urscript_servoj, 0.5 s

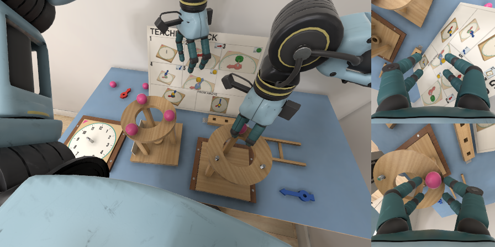R joints 108 29 -87 118 -69 97 -71, 336 -56 204, -2 -8 -100, 95 -32 0, 39, tips 19 -28 131, 19 27 131, -19 27 131, -19 -27 131. L joints 124 36 -108 92 -63 92 98, 484 149 250, 1 -1 -100, 69 72 0, 42, tips 19 29 131, 19 -29 131, -19 -29 131, -19 29 131. Torso joints 542. Head 21 58. Camera 118 25 517, 49 19 -85, 36 -93 0
servoj([1.8884, 0.4989, -1.5199, 2.0531, -1.2086, 1.6965, -1.2471]) # right
rq_move(167) # right
set_thumb([0.019, -0.028, 0.131]) # right
set_index([0.019, 0.027, 0.131]) # right
set_middle([-0.019, 0.027, 0.131]) # right
set_ring([-0.019, -0.027, 0.131]) # right
servoj([2.1589, 0.6233, -1.8779, 1.5973, -1.1048, 1.6032, 1.7181]) # left
rq_move(160) # left
set_thumb([0.019, 0.029, 0.131]) # left
set_index([0.019, -0.029, 0.131]) # left
set_middle([-0.019, -0.029, 0.131]) # left
set_ring([-0.019, 0.029, 0.131]) # left
set_torso([0.542])
set_head([0.3717, 1.0143])

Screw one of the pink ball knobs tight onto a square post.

servoj([1.7874, 0.4921, -1.4301, 2.0526, -1.3578, 1.7399, -2.6096]) # right
